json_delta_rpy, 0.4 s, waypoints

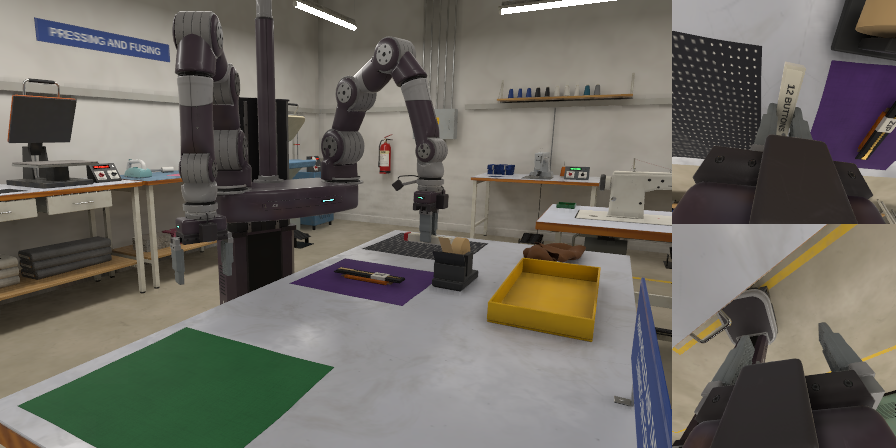R 250 -329 905, 0 0 -100, 0 -100 0, 94. L 371 236 934, 0 0 -100, 30 -95 0, 21. Base. Camera 1190 -677 1195, -79 59 -19, 60 80 0

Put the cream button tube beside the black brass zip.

{"right": {"position": {"x": 0.6, "y": -0.3, "z": -0.3}}, "left": {"position": {"x": 14.8, "y": -154.9, "z": 14.6}, "rotation": {"roll": -0.3, "pitch": 0.0, "yaw": 3.8}, "grip": 0.20}, "base": {"forward": 0.0, "left": -0.2, "turn_left": 0.0}}
